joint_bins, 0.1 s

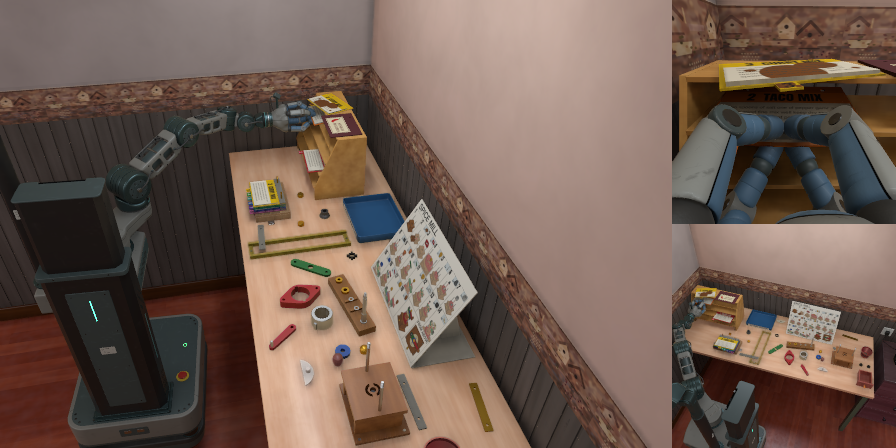R joints 28 20 61 47 41 -14 146, 537 -747 199, 6 -100 0, -71 -4 -70, 9, tips 0 -13 156, 13 0 157, 0 15 157, -14 0 157. Torso joints 440. Base. Camera -1438 -520 1184, 78 -13 -61, -16 -99 1

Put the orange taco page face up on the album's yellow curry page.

123 133 122 138 129 125 131 0 128 129 128 126 128 126 128 126 126 130 128 126 128 128 128 128
